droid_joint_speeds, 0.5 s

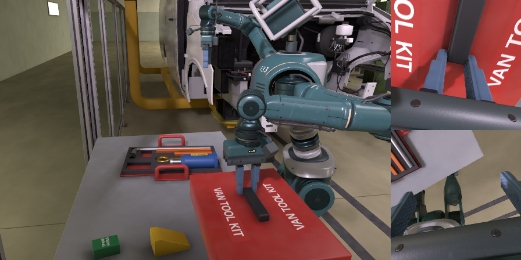R joints 150 50 -118 110 -49 98 -126, 349 -226 343, 0 0 -100, 0 -100 0, 110. L joints 89 128 -83 129 -85 95 -71, 171 496 135, 0 -1 -100, 95 30 -1, 24. Torso joints 388. Base. Camera 193 1206 518, 14 -94 -32, -99 -14 0

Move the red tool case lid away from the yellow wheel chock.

[0.00, 0.00, 0.00, 0.01, 0.00, 0.00, 0.00, 0.00, -0.03, 0.04, -0.37, 0.02, -0.24, -0.32, -0.03, 1.00, 0.002, 0.000, 0.000, 0.000]
